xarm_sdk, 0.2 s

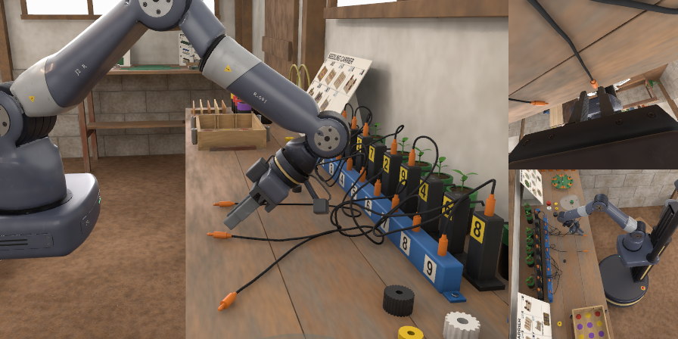R 452 -140 39, -68 19 -71, -27 -96 0, 21. Base. Camera 391 -924 373, 12 95 -30, 99 -12 0
arm.set_servo_cartesian([452.0, -140.3, 38.9, 179.7, 45.0, -15.7])
arm.set_gripper_position(160)
base.move(0.0, 0.0, 0.0)

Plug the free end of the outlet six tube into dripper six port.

arm.set_servo_cartesian([437.7, -139.7, 27.4, 179.8, 44.9, -16.6])
base.move(0.0, -0.1, 0.0)
